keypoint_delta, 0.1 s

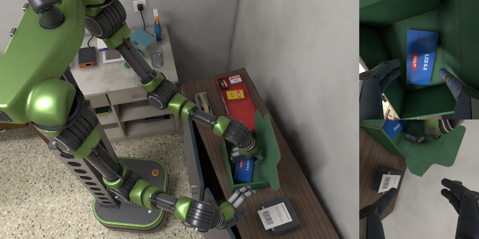R 209 1100 303, 80 35 49, 10 -88 46, 89, tips 0 -54 146, 12 53 146, -12 53 146. L 253 1267 533, 0 100 0, 97 0 -23, 79, tips 0 50 145, 12 -46 147, -12 -47 147. Base. Camera 2307, -2 86 51, 100 3 0

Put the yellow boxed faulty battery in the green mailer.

R500500500500504498501496502t500500500i500500500m500500500 L486458522497501514502500489t500498500i500499500m500499500 B500500500
